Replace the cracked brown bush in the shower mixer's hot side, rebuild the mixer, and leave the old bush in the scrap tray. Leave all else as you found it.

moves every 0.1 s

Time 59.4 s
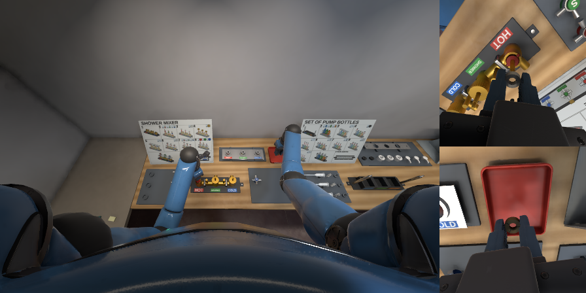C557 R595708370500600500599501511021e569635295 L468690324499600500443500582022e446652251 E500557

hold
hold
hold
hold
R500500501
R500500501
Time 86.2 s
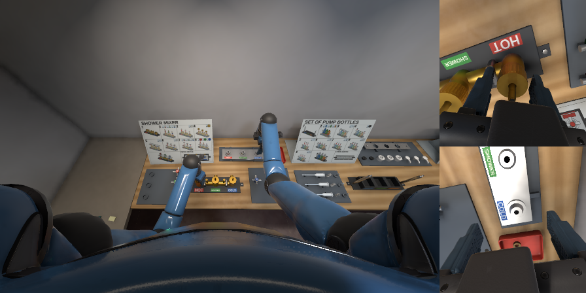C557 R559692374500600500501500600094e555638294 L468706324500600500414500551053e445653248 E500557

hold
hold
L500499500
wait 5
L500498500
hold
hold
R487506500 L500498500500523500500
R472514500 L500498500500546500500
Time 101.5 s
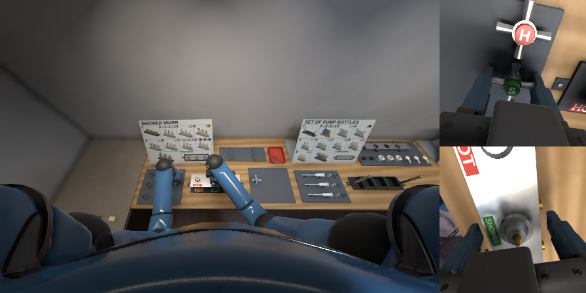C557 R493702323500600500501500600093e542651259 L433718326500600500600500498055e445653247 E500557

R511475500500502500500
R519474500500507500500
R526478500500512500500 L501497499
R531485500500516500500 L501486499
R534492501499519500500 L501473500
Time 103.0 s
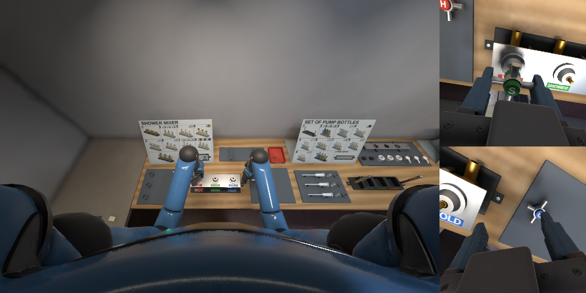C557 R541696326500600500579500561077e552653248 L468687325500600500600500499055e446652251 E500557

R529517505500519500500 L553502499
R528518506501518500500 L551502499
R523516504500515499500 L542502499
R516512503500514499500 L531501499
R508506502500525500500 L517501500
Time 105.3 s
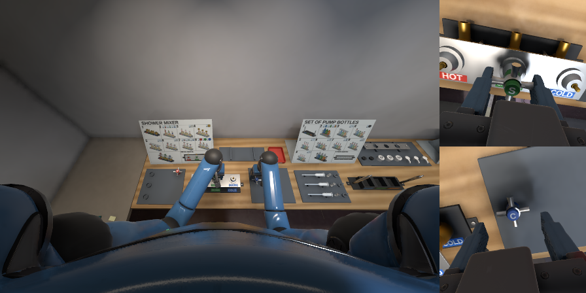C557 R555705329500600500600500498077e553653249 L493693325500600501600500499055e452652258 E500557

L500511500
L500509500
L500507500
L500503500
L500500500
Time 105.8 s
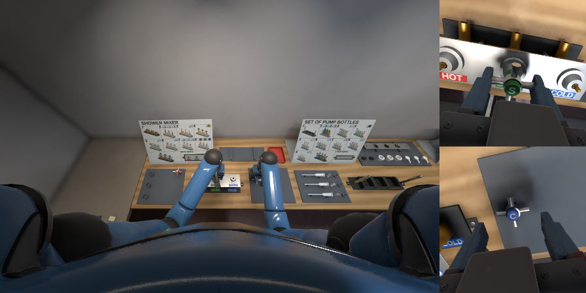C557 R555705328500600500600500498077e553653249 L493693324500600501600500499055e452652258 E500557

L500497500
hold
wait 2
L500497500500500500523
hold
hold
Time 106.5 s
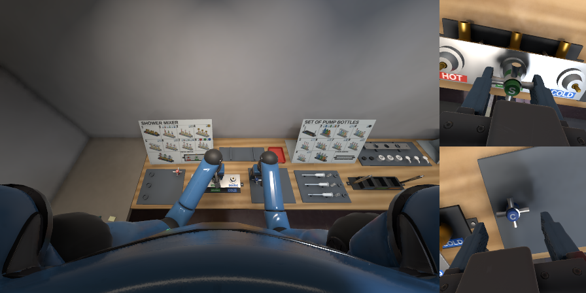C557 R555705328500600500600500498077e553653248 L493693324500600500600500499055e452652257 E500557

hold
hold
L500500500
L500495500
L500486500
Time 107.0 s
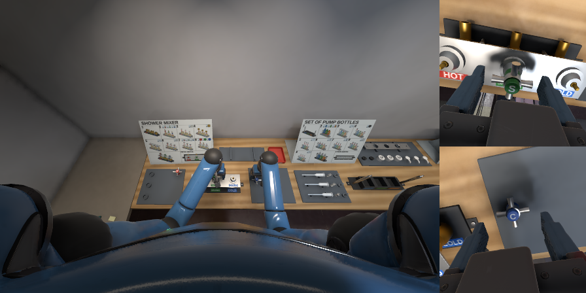C557 R555705328500600500600500498077e553653249 L493692324500600500600500499078e452652258 E500557

L496481500501500500500
L488482502502500499500
L474488504503500498500
L460495507502500499500
L451501510500500501500
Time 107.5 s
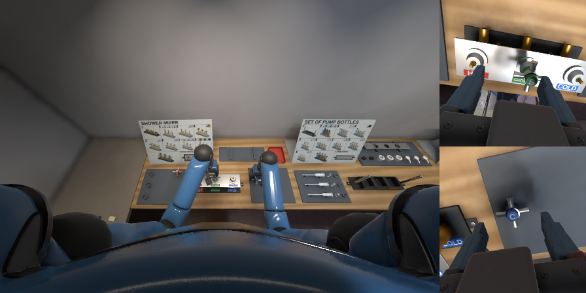C557 R555705328500600500600500498077e552653249 L482684326502600504600498498078e449652256 E500557

L448504513
L448505515498500502500
L448507517497500502500
L450511518
L452517518499500501500
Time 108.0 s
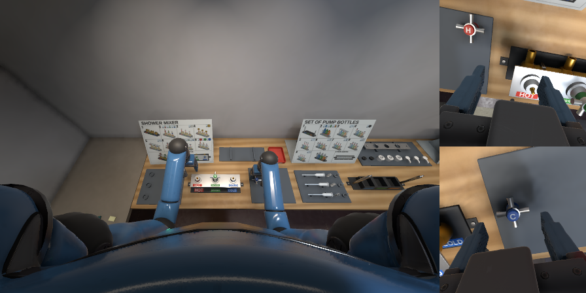C557 R555705328500600500600500498077e552653248 L454687335501600500600499498078e446652258 E500557

L454525516
L459532515
L467533512
L477529509
L487520506
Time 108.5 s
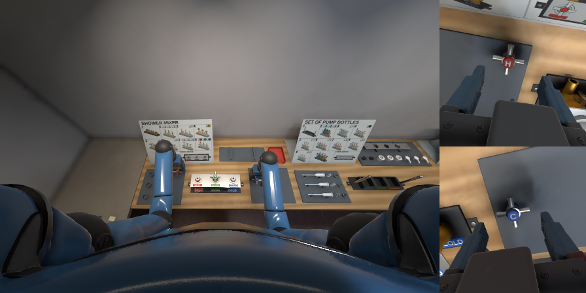C557 R555705328500600500600500498077e553653248 L435703342501600500600499498078e443651263 E500557

hold
L500502500
hold
hold
R500508500 L500508499
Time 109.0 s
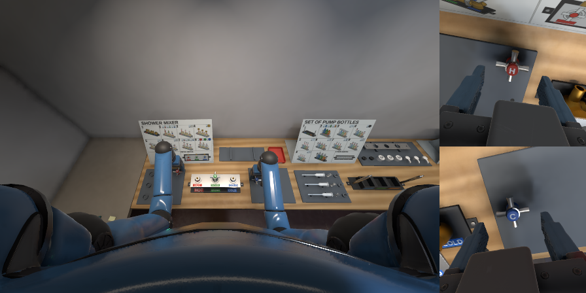C557 R555705328500600500600500498077e553653249 L433705343500600500600500498078e442651264 E500557

R501516501 L500516499
R501520500 L500520500
R500520500 L500520500
R500519500 L500518500
R500516500 L500515500
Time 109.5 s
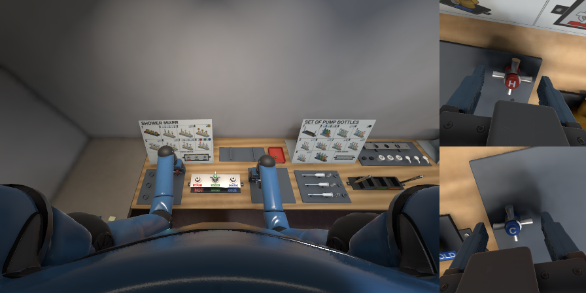C557 R555715328500600500600500498077e553653249 L433715343500600500600500498078e443651263 E500557

R500509500 L500509500
hold
hold
hold
hold
R500500500501500501462 L500500499500500500462
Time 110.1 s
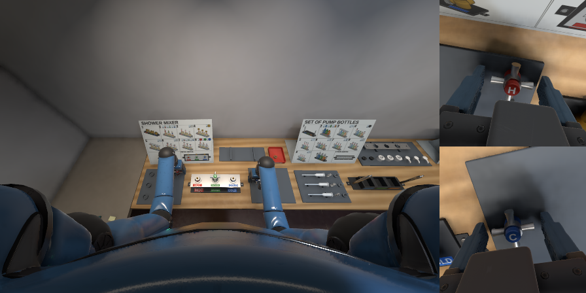C557 R555718328500600500600500499077e553653249 L433718343500600500600500498078e443651264 E500557

hold
R500499499500500500500
hold
hold
R500500500
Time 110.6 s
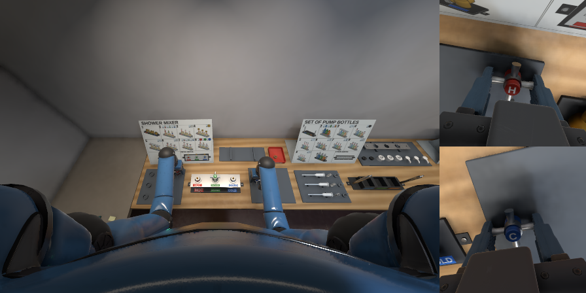C557 R555718328500600500600500498055e553653248 L433718343500600500600500498055e443651263 E500557

R500498500 L500497500
R500487500 L500486500
R499473500 L501472500
R496461499 L505459498
R491454498 L510452495
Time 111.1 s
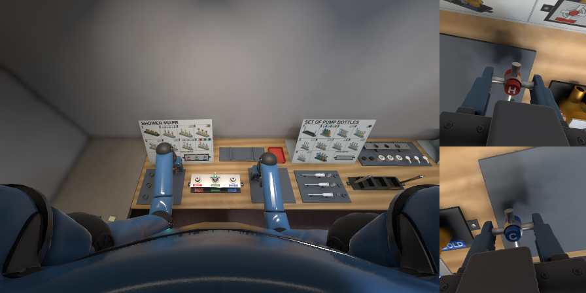C557 R554705328500600501600500498055e553653248 L435704342500600501600500499055e443651262 E500557

R481454497 L518454490
R470459496 L528460485
R460470495 L537471481
R454481494 L543482478
R450491494 L546492476
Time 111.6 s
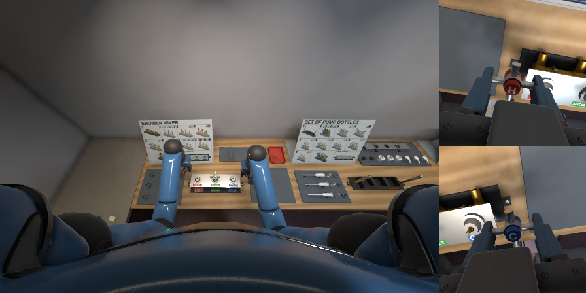C557 R534688326501600501600499498055e551652250 L453687332500600500600500499055e445652257 E500557

R450498494 L546499476
R459502494 L539502480
R470502496 L528503485
R483501498 L515502492
hold
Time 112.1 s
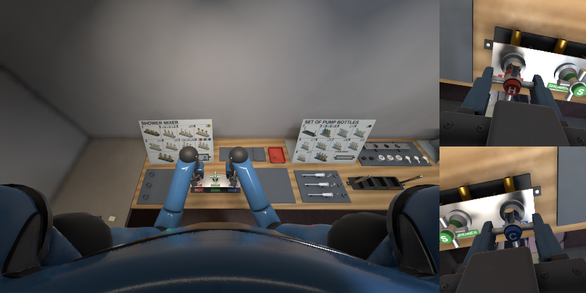C557 R518688324500600500600500499055e549652253 L468688324500600500600500498055e446652251 E500557

hold
hold
R500505500 L501505500
R500510500 L501510499
R500512500 L500511499
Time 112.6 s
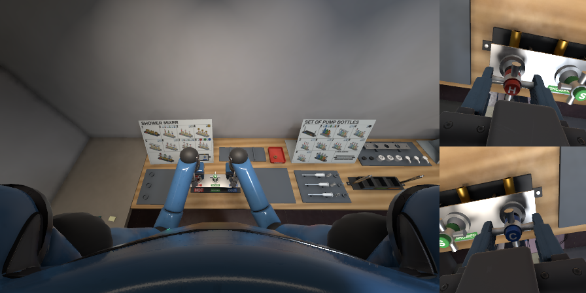C557 R518691324500600500600500499055e549652253 L468691324500600500600500499055e446653250 E500557

R500511500 L500511500
R500511500 L500511500
R500511500 L500510500
R501512500 L500511500
R501511500
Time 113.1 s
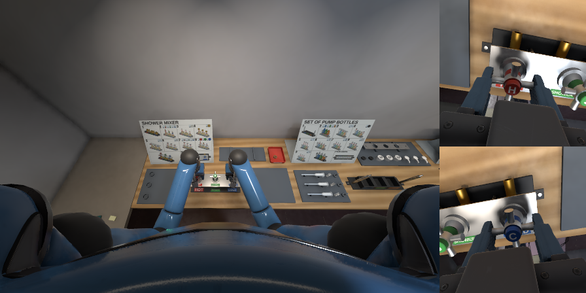C557 R518693325500600502600500498055e549652254 L468693326500600501600500499055e446653251 E500557

R501508500 L500507500
R501504500 L501504500
R501501500 L501500500
R501498500 L500497500
hold
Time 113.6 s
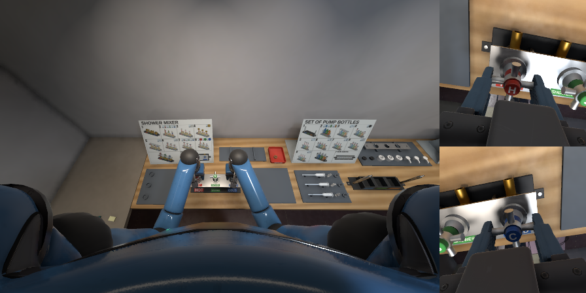C557 R518693323500600500600501498055e550652252 L468693324500600500600500498055e446653249 E500557

hold
R501498500500500499523 L501497501500500500523
hold
hold
hold
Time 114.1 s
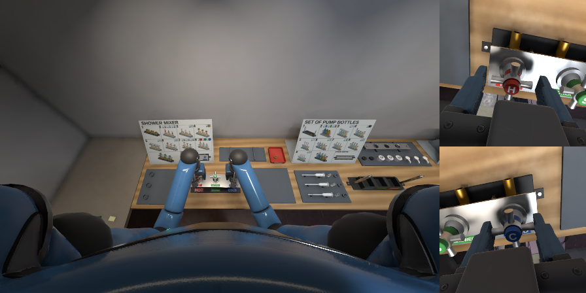C557 R518693324500600500600500498065e550652252 L468692324500600500600500498078e446653250 E500557

hold
R500499500500500500500 L500500499
R500497500500500500516 L499498499500500500516
R500487500501500501500 L499487499502500500500
R501476498503500501500 L498476498504500499500
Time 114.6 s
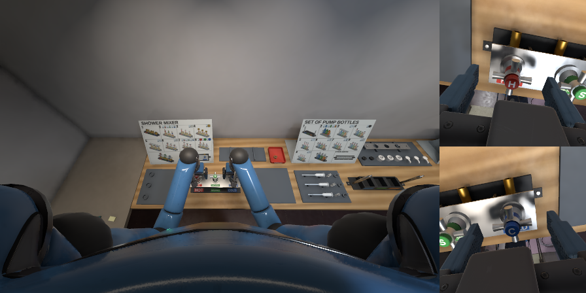C557 R518688324499600502600501498094e549652252 L468688324500600502600500498094e446653250 E500557

R505473493507500500500 L495474493506500500500
R509476487510500499500 L491477487509500501500
R512481482513500499500 L488480483513500501500
R513484480515500499500 L487483481516500500500
R512487483514500500500 L488487483514500500500
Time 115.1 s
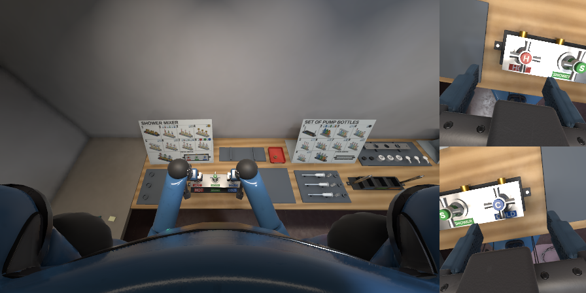C557 R524677316500597524600500498094e556652239 L462677317500597524600500499094e441652235 E500557

R509490487511500500500 L491490487510500500500
R505495494 L495495495506500500500
hold
R500501502500500500500
hold
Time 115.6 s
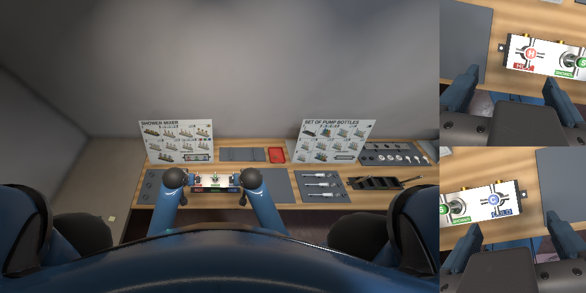C557 R526675313500595531600500498094e560651230 L460675314500595531600500498094e438650225 E500557

hold
hold
hold
R500500499 L500500498
R500501499
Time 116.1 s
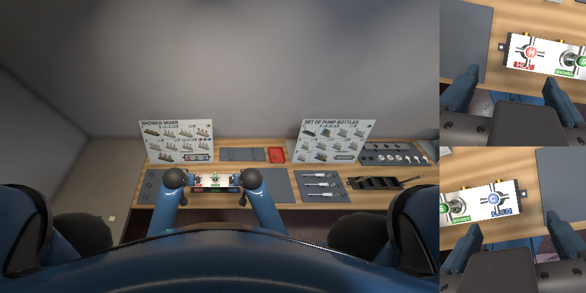C557 R526675313500595531600500498094e560651231 L460675314500595531600500498094e438650226 E500557

hold
hold
hold
hold
hold
hold
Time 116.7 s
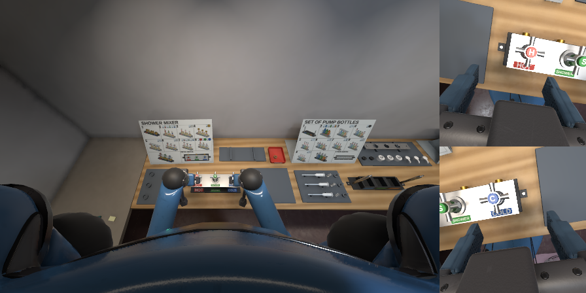C557 R526675313500595531600500498094e561651230 L460675314500595531600500498094e438650225 E500557

hold
hold
hold
hold
hold
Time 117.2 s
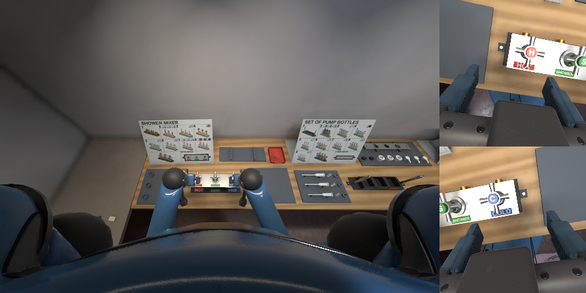C557 R526675313500595531600500498094e561651230 L460675314500595531600500498094e438650225 E500557

hold
hold
hold
hold
hold
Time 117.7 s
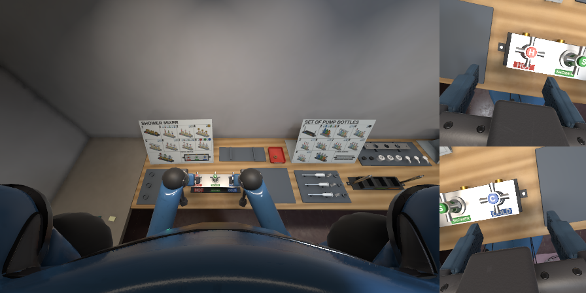C557 R526675313500595531600500498094e561651230 L460675314500595531600500498094e438650225 E500557

done
